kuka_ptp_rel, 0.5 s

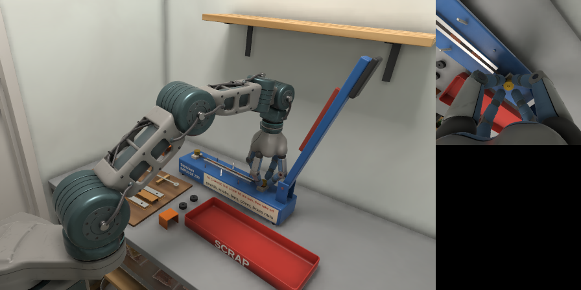R joints 50 -36 45 55 0 81 81, 650 -246 105, 0 0 -100, -9 -100 0, 25, tips 0 -22 157, 22 0 157, 0 22 157, -22 0 158. Torso joints 588. Base. Camera -69 -572 587, 74 51 -44, 60 -80 6

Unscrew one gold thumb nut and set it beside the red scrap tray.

PTP_REL {A1 -5.51, A2 7.31, A3 -2.87, A4 4.68, A5 -1.36, A6 -1.82, A7 59.45}
GRIP(25.7)
SET_torso({t1 -1.8})
